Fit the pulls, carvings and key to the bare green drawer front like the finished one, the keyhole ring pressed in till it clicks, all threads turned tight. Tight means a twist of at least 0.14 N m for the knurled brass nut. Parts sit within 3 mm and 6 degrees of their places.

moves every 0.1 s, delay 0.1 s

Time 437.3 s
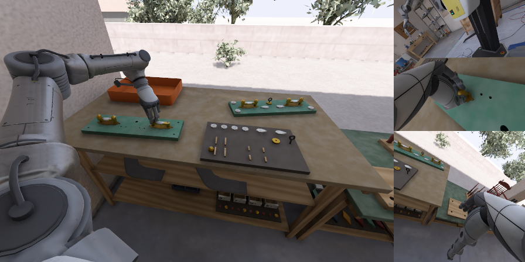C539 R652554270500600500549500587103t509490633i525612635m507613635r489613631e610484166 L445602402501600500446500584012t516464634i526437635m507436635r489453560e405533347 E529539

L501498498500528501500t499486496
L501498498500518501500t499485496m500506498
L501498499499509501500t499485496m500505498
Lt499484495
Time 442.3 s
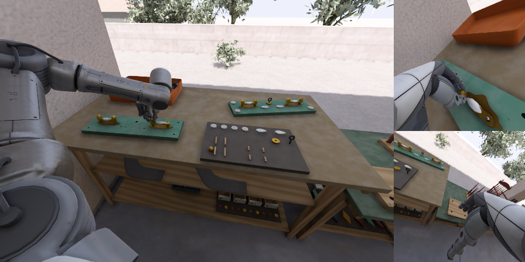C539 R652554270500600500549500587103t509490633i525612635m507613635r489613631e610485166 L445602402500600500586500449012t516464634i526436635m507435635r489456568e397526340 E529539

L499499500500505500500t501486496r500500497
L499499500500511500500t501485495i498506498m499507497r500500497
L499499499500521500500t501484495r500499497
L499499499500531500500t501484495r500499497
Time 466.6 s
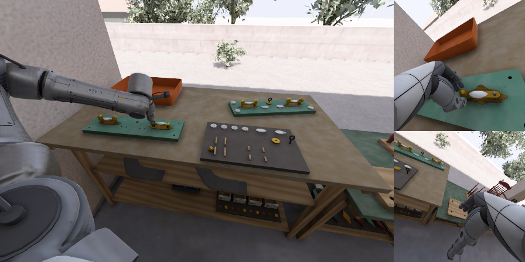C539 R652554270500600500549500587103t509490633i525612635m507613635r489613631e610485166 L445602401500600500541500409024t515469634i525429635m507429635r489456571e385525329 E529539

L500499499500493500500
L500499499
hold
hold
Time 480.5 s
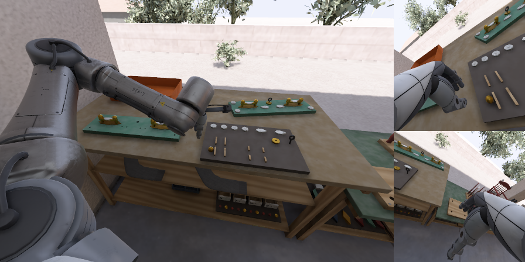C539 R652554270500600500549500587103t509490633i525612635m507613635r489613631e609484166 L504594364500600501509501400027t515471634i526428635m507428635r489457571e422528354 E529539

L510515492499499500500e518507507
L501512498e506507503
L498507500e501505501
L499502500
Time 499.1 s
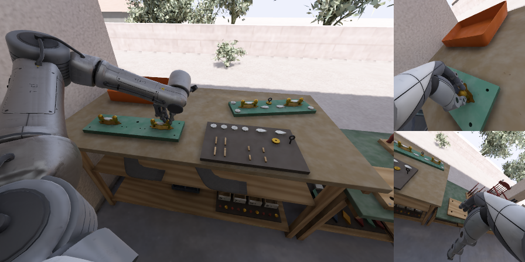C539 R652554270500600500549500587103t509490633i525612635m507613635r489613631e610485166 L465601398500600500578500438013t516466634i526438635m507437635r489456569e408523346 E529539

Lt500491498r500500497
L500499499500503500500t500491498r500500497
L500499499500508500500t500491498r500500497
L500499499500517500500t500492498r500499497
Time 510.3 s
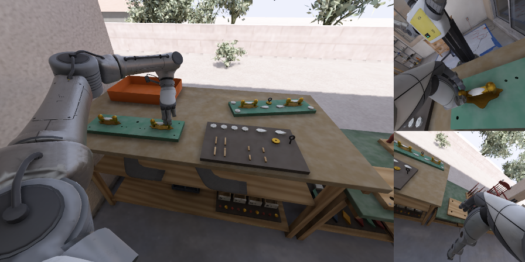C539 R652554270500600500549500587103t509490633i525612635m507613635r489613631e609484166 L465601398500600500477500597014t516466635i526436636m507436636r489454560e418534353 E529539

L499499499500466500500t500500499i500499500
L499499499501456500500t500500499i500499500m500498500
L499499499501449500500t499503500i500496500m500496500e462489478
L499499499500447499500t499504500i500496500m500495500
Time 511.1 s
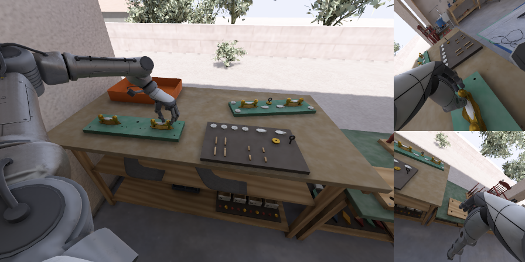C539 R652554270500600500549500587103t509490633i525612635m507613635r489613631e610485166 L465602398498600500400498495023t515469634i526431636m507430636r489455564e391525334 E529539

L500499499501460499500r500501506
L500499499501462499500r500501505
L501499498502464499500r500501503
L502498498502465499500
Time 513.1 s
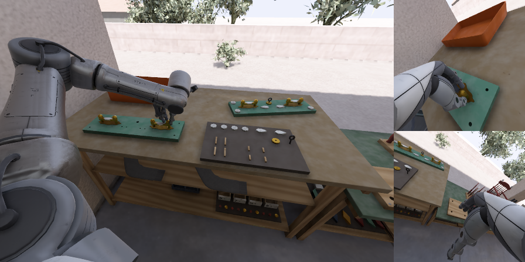C539 R652554270500600500549500587103t509490633i525612635m507613635r489613631e610485166 L465602398499600500578501437023t515469634i525430636m507430635r489457571e407526346 E529539

hold
hold
L500500499
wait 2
Lt500499500i500502500
Lt501495500i500505500m500504500
Lt501495500i500506500
Lt501495500i500506500m500504500
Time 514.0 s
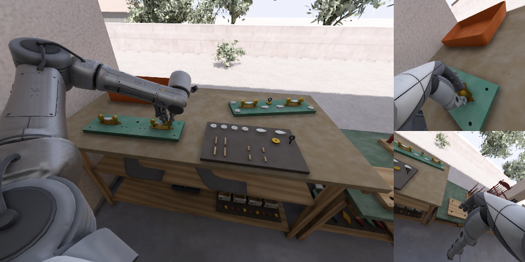C539 R652554270500600500549500587103t509490633i525612635m507613635r489613631e610485166 L465602398499600500578501437016t516466635i525434636m507433635r489457571e407526346 E529539

Lt500500499i500502499m500505500
Li500501499
Lt501496499i500504499m500500499
Lt501489498i499507499m500501499r500500499
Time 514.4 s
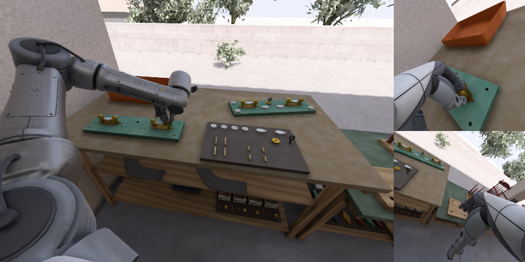C539 R652554270500600500549500587103t509490633i525612635m507613635r489613631e610485166 L465602398499600500578501437015t516466634i526436636m507435635r489457571e407526346 E529539

Lt501487497i499507498m500503498r500500497
Lt501488497
Lt501489497r500500497
L500499499500504500500t501489497i498507498r500500497
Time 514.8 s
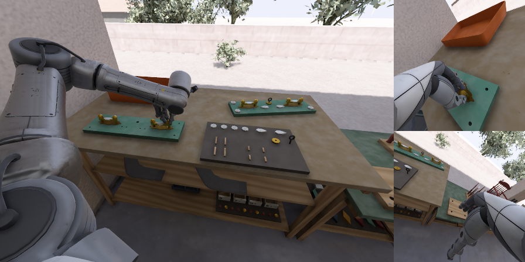C539 R652554270500600500549500587103t509490633i525612635m507613635r489613631e610485166 L465602398499600500578501437012t516464634i526437636m507435635r489457568e407526346 E529539

L500499499500509500500t501488497r500500497
L499499499500519500500
L499499499500529499500t501489496i499508497m500504498r500499497
L499499499500539499500t501488496
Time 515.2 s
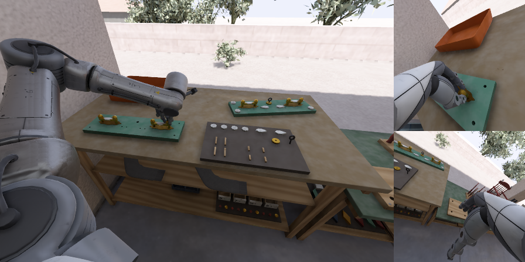C539 R652554270500600500549500587103t509490633i525612635m507613635r489613631e610485166 L465602398499600500558500419012t516464634i526436636m507435635r489456564e401526343 E529539

L499499500500548500500t501486496i498509497m500505498r500499497e465496473
L499499500500552500500t501485496m500506498r500499498
L500499499500553499500t501485495m500505498
L500499499500551499500t501485495r500498499
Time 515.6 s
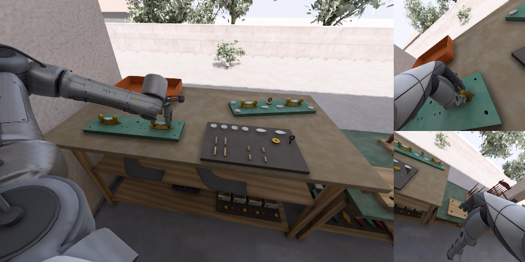C539 R652554270500600500549500587103t509490633i525612635m507613635r489613631e610485166 L465602398499600500488499401012t516464634i526437636m507435635r489455561e387525331 E529539

L500499499500549499500t501485495
L500499499499546499500t501485496
L500499499500540499500t501485496
L499499499500537499500t501485495
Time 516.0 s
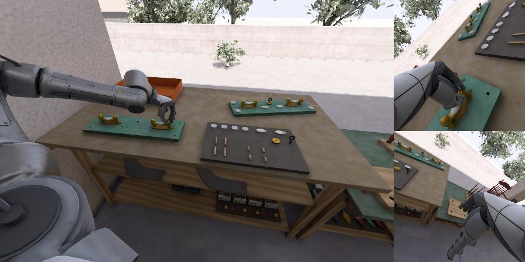C539 R652554270500600500549500587103t509490633i525612635m507613635r489613631e610485166 L465602398499600500429499430012t516464635i526437636m507435634r489453560e383523326 E529539

L499499499500535500500t501485495
L500499499500536500500t501485495
L501499499500537500500t501486495
L500499499499541500500t501485495e518515523
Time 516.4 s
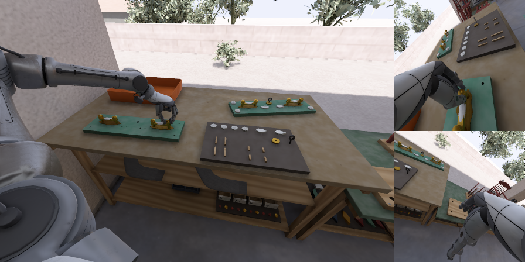C539 R652554270500600500549500587103t509490633i525612635m507613635r489613631e610485166 L465602398500600501403500475012t516464634i526436636m507435634r489453560e387524331 E529539

L501499498499548500500t501485495
L501499498499552500500t501485495
L501499498499554501500t501485495
L501499498499554501500t501485495e544514532
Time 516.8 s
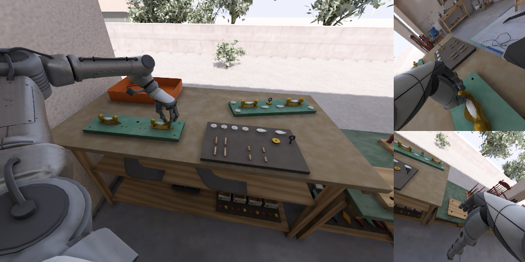C539 R652554270500600500549500587103t509490633i525612635m507613635r489613631e610485166 L465602398501600501411500546012t516464634i526437636m507436634r489453560e398531342 E529539

L501499498499555501500t501485495
L501498498500551501500t501485495
L500499498500543502500t501485495e536507518
L500498498500533502500t501484495
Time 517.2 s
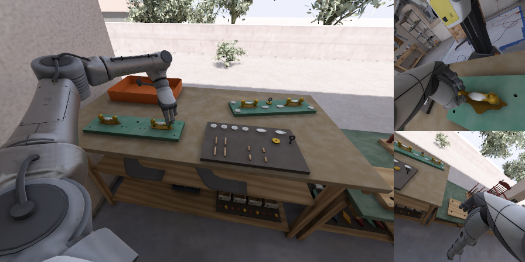C539 R652554270500600500549500587103t509490633i525612635m507613635r489613631e610484166 L465602398502600501464500593012t516464634i526437636m507436634r489453560e414535351 E529539

L500498498500524502500t501485495
L500499498500515502500t501484495
L500498498500507502500t501485495
Lt501485495
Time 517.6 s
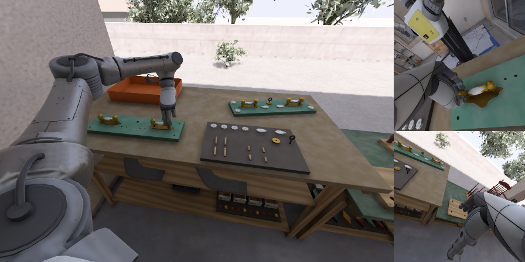C539 R652554270500600500549500587103t509490633i525612635m507613635r489613631e610484166 L465602398501600500487500599012t516464634i526437636m507436634r489453560e419536354 E529539

Lt501484495
Lt501484495
Lt501485495
Lt501485495
Lt501485495
L500498498500497501500t501492498i499504499m500502499e503497501
L500497498500492501500t500499500i500500501m500501500
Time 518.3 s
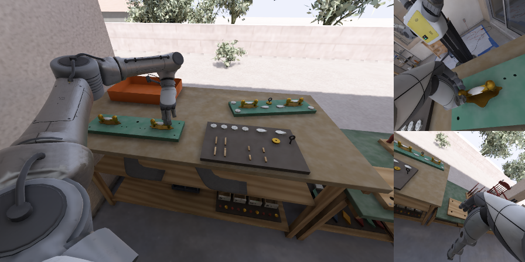C539 R652554270500600500549500587103t509490633i525612635m507613635r489613631e610484166 L465602398501600500485500599012t516465634i526437636m507436634r489453560e419536354 E529539

L500497498500484501500t500501500i500499500m500499500
L500498498500474501500
L499498498500463501500t500500499i500499499m500498500
L498498499500454500500t500500499m500498500e467491482
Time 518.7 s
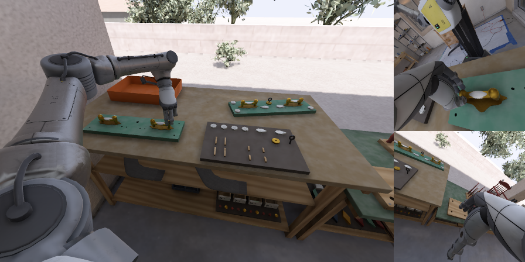C539 R652554270500600500549500587103t509490633i525612635m507613635r489613631e609484166 L465601398500600500451500587017t516468635i526435636m507435634r489453560e412534351 E529539

L498499499501449500500t500502500i500497500m500497500
L498499498501447500500t500502500m500498500
L498499498500447499500t500501500e462485470
L498499499500447499500i500497500m500499500r500502503
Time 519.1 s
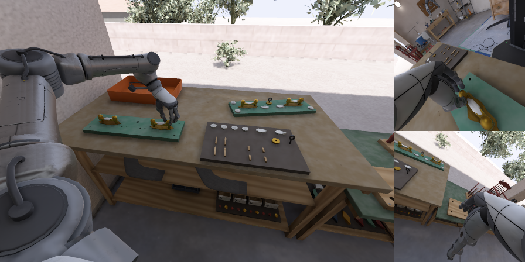C539 R652554270500600500549500587103t509490633i525612635m507613635r489613631e610485166 L465601398499600500404499529021t515470634i526432636m507432634r489453560e396528340 E529539

L498500499501450500500t500499500r500503507
L499500498501455500500m500499501r500503507
L499499498501459499500m500499501r500501506
L500499499501462499500r500500504
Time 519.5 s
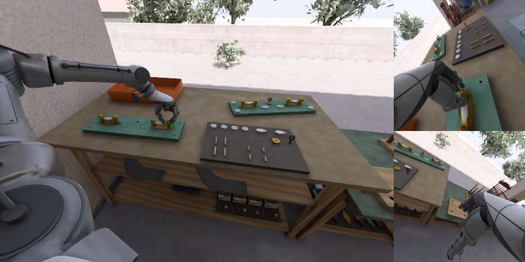C539 R652554270500600500549500587103t509490633i525612635m507613635r489613631e610485166 L465601399499600499408499461022t515469634i526430636m507431635r489457568e385524329 E529539

L501499498501464500500
L501499498501463500500
L500500498502460500500r500500501
L500499499502456500500e504503506
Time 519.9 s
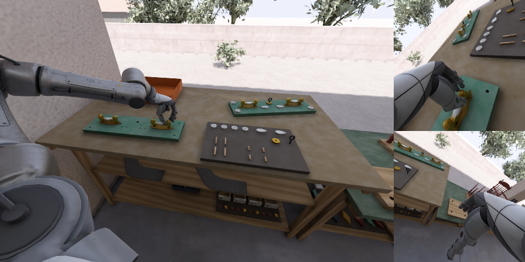C539 R652554270500600500549500587103t509490633i525612635m507613635r489613631e610485166 L465601398499600499442499419022t515469634i526430636m507431635r489456571e383525326 E529539

L500499499501453500500
L501499500501450500500
L500500500501448501500
L500499499501447501500e536503532
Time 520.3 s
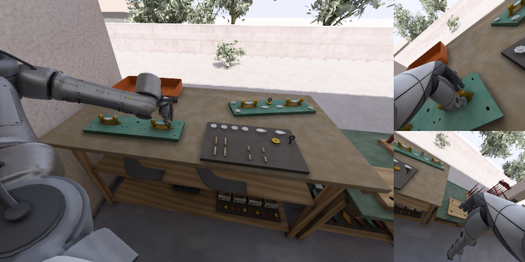C539 R652554270500600500549500587103t509490633i525612635m507613635r489613631e610485166 L465602398501600499511499401022t515469634i526430636m507431635r489456571e390527334 E529539

L500498499501451502500
L500498499500459502500
L500499499500469502500
L499500499500478502500
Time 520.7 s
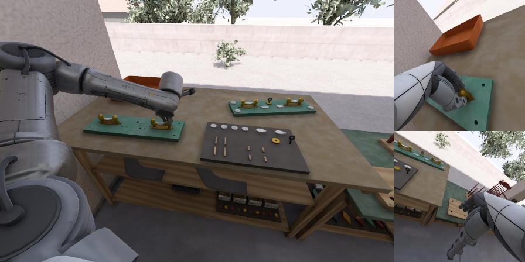C539 R652554270500600500549500587103t509490633i525612635m507613635r489613631e609484166 L465601398501600500566499425022t515469634i526430636m507431635r489456571e402528344 E529539

L499500499499485501500
L500500498499490501500
L500500499500495501500
hold
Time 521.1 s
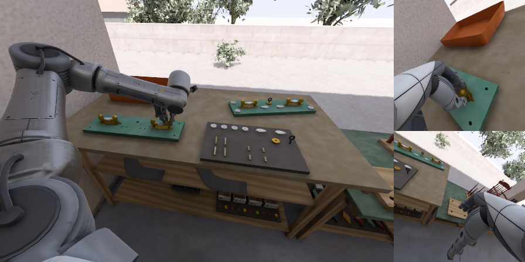C539 R652554270500600500549500587103t509490633i525612635m507613635r489613631e610484166 L465602398500600500578500437022t515469634i526430636m507431635r489456571e406528347 E529539

L499499499
L499499499500500500500
Li499502500
Lt501496500i499506500m500504500
Lt501495500i500507500m500505500
Li500507499m500505500
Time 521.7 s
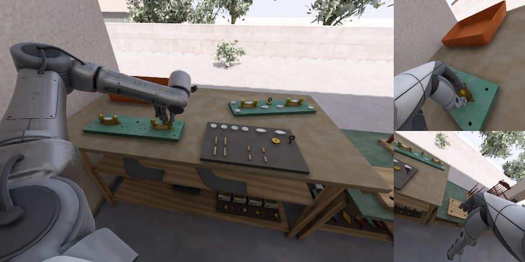C539 R652554270500600500549500587103t509490633i525612635m507613635r489613631e610485166 L465602398500600500578500437017t516467634i525434636m507433635r489456571e406528347 E529539

Lt500500499i500502499m500501500
Lt500494498i499504498m500503498r500500499
Lt501489497i499506498m499505497r500500497
Lt501485496i499508498m499506497
Lt501486496r500500497
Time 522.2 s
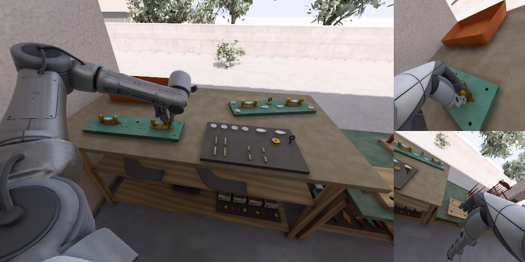C539 R652554270500600500549500587103t509490633i525612635m507613635r489613631e610484166 L465602398500600500578500437013t516465634i526436635m507435635r489456569e406528347 E529539

Lt501487496r500500497
Lt501487496i498508497r500500497
L500499499500503500500t501487496r500500497
L500499499500509500500t501487496r500499497
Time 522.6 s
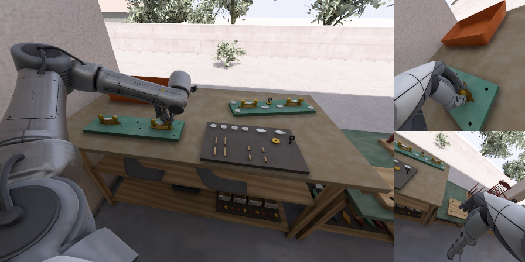C539 R652554270500600500549500587103t509490633i525612635m507613635r489613631e610485166 L465602398500600500578500437012t516464634i526437636m506436634r489456565e406528346 E529539

L499499499500518500500t501487496r500499497e488496492
L499499499500528500500t501487496r500499497
L499499499500538499500t501487496r500499498
L499499499500547499500t501487496
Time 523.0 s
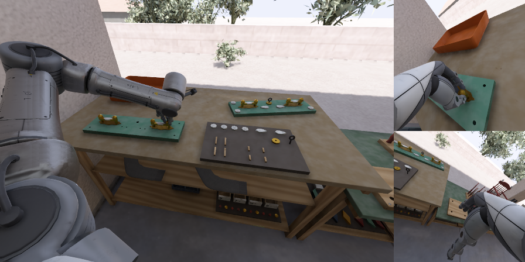C539 R652554270500600500549500587103t509490633i525612635m507613635r489613631e610485166 L465602398499600500554500416012t516464634i526437635m506436634r489455562e397527341 E529539

L499499499500552499500t500487496r500498499
L500499499500553499500t500487496
L500499499500553499500t500487496
L500499499500551499500t500487496
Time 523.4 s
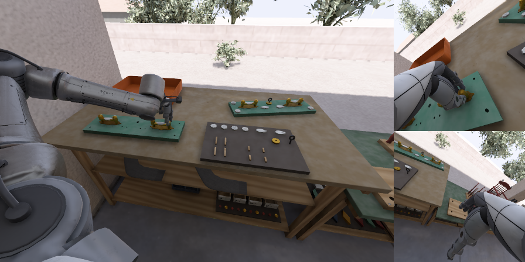C539 R652554270500600500549500587103t509490633i525612635m507613635r489613631e610485166 L465602398499600499481499402012t516464634i526437635m506436634r489453560e385526329 E529539

L500499499500547499500t500487496
L500499499500541499500t500487496e500492497
L499499499500537499500t500487496
L499499499500536500500t500487496
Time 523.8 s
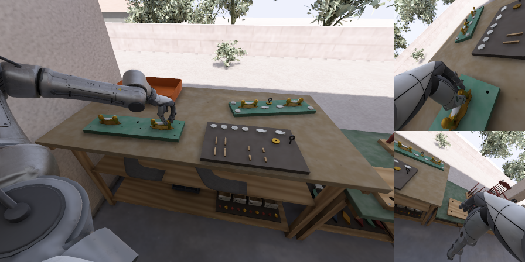C539 R652554270500600500549500587103t509490633i525612635m507613635r489613631e610485166 L465602398499600500425499434012t516464634i526437635m506436634r489453560e384523327 E529539

L500499499500536500500t500487496m501504499
L501499499500537500500t500488496e513511517
L500499499499541500500t500487496
L500499499499548500500t500487496
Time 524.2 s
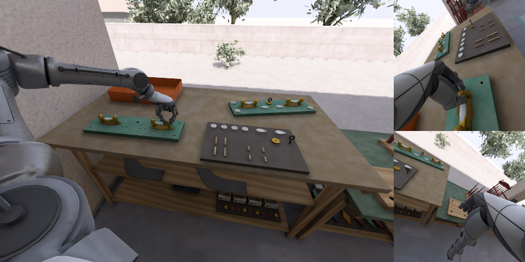C539 R652554270500600500549500587103t509490633i525612635m507613635r489613631e610485166 L465602398499600501402500482012t516464634i526437635m507436635r489453560e388526333 E529539

L501499498499553500500t500487496
L501499498499554500500t500487496
L501499498499554501500t500487496
L500499498499554501500t500487496
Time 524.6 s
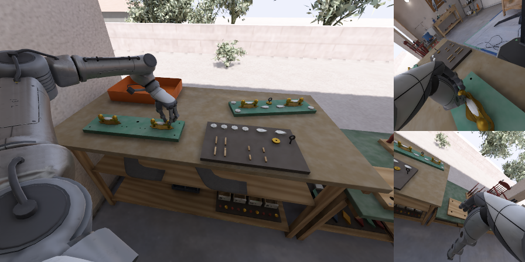C539 R652554270500600500549500587103t509490633i525612635m507613635r489613631e610484166 L465602398501600501416501555012t516464634i526437635m507436635r489453560e402534345 E529539

L500498498500550502500t500487496e543510525
L500498498500543502500t500486496e538502519
L500498498500534502500t500486496
L500499498500524502500t500486496
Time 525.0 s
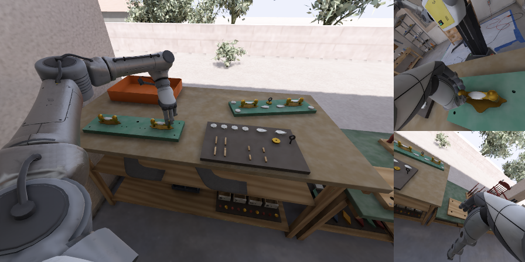C539 R652554270500600500549500587103t509490633i525612635m507613635r489613631e609484166 L465602398502600501470500595012t516465634i526437635m507436635r489453560e416536353 E529539

L500498498500514502500t500486496
Lt500486496
L500499498500502501500t500486496
Lt500486496
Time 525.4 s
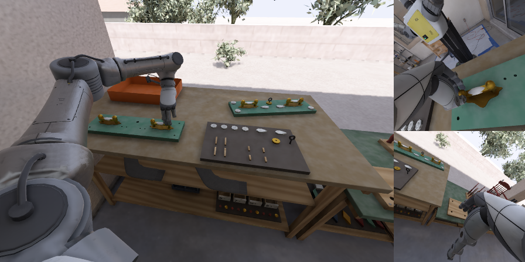C539 R652554270500600500549500587103t509490633i525612635m507613635r489613631e610484166 L465602398501600500487500599012t516465634i526437635m507436635r489453560e418537354 E529539

Lt500486496
Lt500486496
Lt500485496
L500498498500497501500t500493498i499504499m500502499
L500497499500492501500t500500499i500501500m500501500
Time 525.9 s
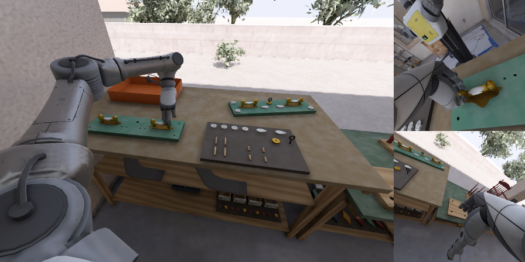C539 R652554270500600500549500587103t509490633i525612635m507613635r489613631e610484166 L465602398501600500486500599012t516465634i526437635m507436635r489453560e418537354 E529539

L499497499500483501500t500501500i500499500m500499500
L499497498500473501500e486495494
L499498498500463501500t500501500i500499499m500499499
L499499499500455500500i500499500m500498500
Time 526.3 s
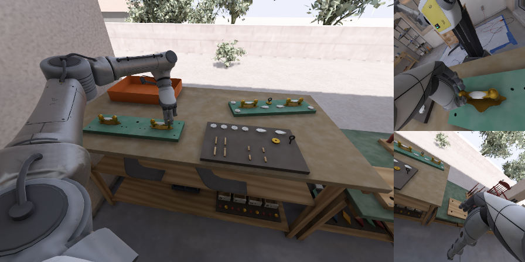C539 R652554270500600500549500587103t509490633i525612635m507613635r489613631e609484166 L465601398500600500450500587016t516468634i526435635m507435635r489453560e411535351 E529539

L498499499500449500500t500502499i500497500m500496500e462489477
L498499499500447500500
L498499499501447499500i500497500r500501501
L498500499501447499500t500500501i500497500m500499500r500502505
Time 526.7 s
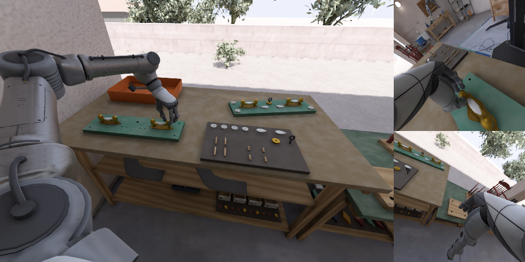C539 R652554270500600500549500587103t509490633i525612635m507613635r489613631e610485166 L465601398499600500404499529021t515469633i526432635m507432635r489453561e395530340 E529539

L499499498501450500500t500499501i499498500r500503507e472483471
L499499498501455500500m500499501r500502507
L499499499501459499500r500501505
L500499499501462499500r500500504
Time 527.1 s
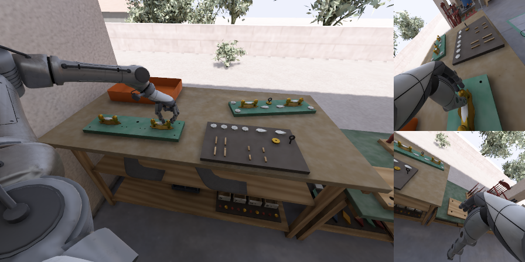C539 R652554270500600500549500587103t509490633i525612635m507613635r489613631e610485166 L465601399499600499408499462022t515469634i525430635m507430635r489456569e385524329 E529539

L500499498501463500500
L501499498501463500500r500500501
L501499498502460500500
L500499499502457500500
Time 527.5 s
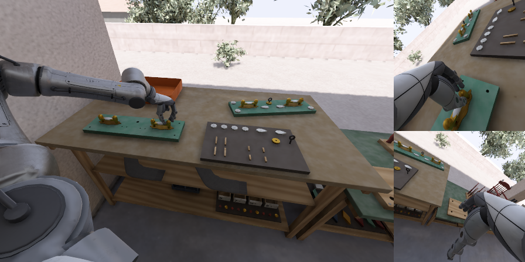C539 R652554270500600500549500587103t509490633i525612635m507613635r489613631e610485166 L465601398499600498443498418022t515469634i525430635m507430636r489456571e383525326 E529539

L501499499502453500500
L501499500501450500500e519505522
L500499500501448501500
L500499499501447501500
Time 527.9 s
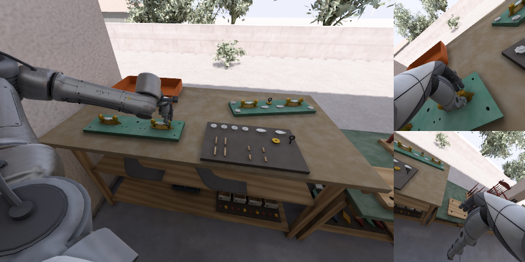C539 R652554270500600500549500587103t509490633i525612635m507613635r489613631e610485166 L465601398501600499511499401022t515469634i525430635m507430636r489456571e389528334 E529539

L500499499501451501500
L500498499500459502500e535502526
L500499499499469502500
L500500499500478502500
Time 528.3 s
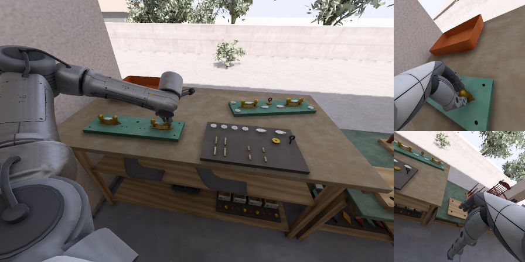C539 R652554270500600500549500587103t509490633i525612635m507613635r489613631e609484166 L465601398501600500566499425022t515469634i525430635m507430636r489456571e401529344 E529539

L500500499500485501500
L499500499499490501500
L499500499499495501500
hold
